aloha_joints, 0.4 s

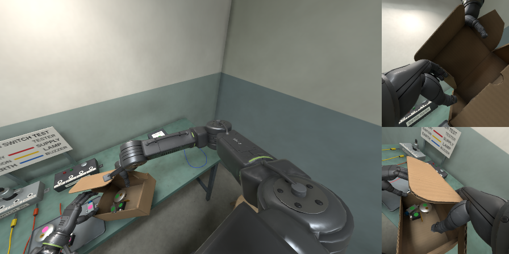R joints 68 31 -81 112 45 -73 77, 489 -2 1018, -12 21 -97, 98 16 -9, 67, tips 15 5 106, 17 88 104, 3 81 105, -10 78 102, -23 79 90. L joints 0 25 -12 97 -72 31 111, 513 127 946, 44 -65 -62, -60 30 -74, 48, tips 12 -9 105, 18 -70 105, 3 -70 105, -11 -70 102, -23 -71 92. Torso joints 822. Base. Camera 120 -52 1503, 61 -47 -64, -61 -79 0
[-0.001, 0.442, -0.212, 1.689, -1.260, 0.536, 1.938, 0.60, 0.012, -0.009, 0.105, 0.018, -0.070, 0.105, 0.003, -0.070, 0.105, -0.011, -0.070, 0.102, -0.023, -0.071, 0.092, 1.186, 0.546, -1.411, 1.949, 0.780, -1.272, 1.339, 0.83, 0.015, 0.005, 0.106, 0.017, 0.088, 0.104, 0.003, 0.081, 0.105, -0.010, 0.078, 0.102, -0.023, 0.079, 0.090, 0.822, 0.000, 0.000, 0.000]

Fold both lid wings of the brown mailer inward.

[-0.059, 0.488, -0.157, 1.745, -1.224, 0.561, 1.944, 0.60, 0.012, -0.009, 0.105, 0.018, -0.071, 0.105, 0.003, -0.071, 0.105, -0.010, -0.070, 0.102, -0.023, -0.071, 0.091, 1.112, 0.718, -1.387, 1.912, 0.918, -0.922, 0.977, 0.84, 0.015, 0.002, 0.106, 0.017, 0.080, 0.106, 0.003, 0.082, 0.105, -0.010, 0.078, 0.102, -0.023, 0.079, 0.090, 0.823, 0.000, 0.000, 0.000]
